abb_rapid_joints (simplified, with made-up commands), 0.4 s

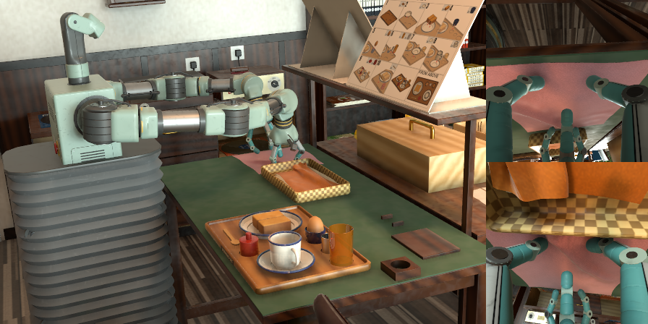R joints 85 11 -87 53 -109 83 49, 665 -19 24, 13 33 -93, -84 53 7, 57, tips 0 -37 147, 31 19 146, -32 18 147. L joints 84 22 -84 48 -107 90 24, 678 154 25, 10 -35 -93, 89 45 -7, 59, tips 0 37 146, 33 -23 147, -31 -18 147. Torso joints 241. Base. Camera -202 -2000 702, 32 90 -30, 93 -36 -6
T_ROB_R: MoveAbsJ [85.0,11.3,-87.1,52.6,-108.9,82.8,48.7], v10, fine, tool0;
T_ROB_R: g_MoveTo 56.9;
T_ROB_R: Set_thumb [0.0,-36.7,146.9];
T_ROB_R: Set_index [30.8,18.9,146.2];
T_ROB_R: Set_middle [-31.6,18.2,146.7];
T_ROB_L: MoveAbsJ [84.2,22.2,-83.9,47.6,-107.0,90.2,23.7], v10, fine, tool0;
T_ROB_L: g_MoveTo 59.4;
T_ROB_L: Set_thumb [0.0,36.9,146.5];
T_ROB_L: Set_index [33.1,-22.7,146.7];
T_ROB_L: Set_middle [-31.3,-18.1,146.8];
Set_torso [241.5];
Set_base [0.0,0.0,0.0];

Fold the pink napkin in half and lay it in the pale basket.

T_ROB_R: MoveAbsJ [84.8,8.9,-86.9,46.3,-108.1,82.8,44.4], v80, fine, tool0;
T_ROB_R: g_MoveTo 57.0;
T_ROB_R: Set_index [33.7,14.7,146.2];
T_ROB_R: Set_middle [-31.8,17.9,146.6];
T_ROB_L: MoveAbsJ [84.1,19.3,-84.0,40.8,-106.3,90.3,19.4], v80, fine, tool0;
T_ROB_L: g_MoveTo 63.3;
T_ROB_L: Set_thumb [0.0,37.0,146.5];
T_ROB_L: Set_index [40.6,-18.9,148.5];
T_ROB_L: Set_middle [-31.6,-18.4,146.9];
Set_base [-0.1,-0.1,0.0];
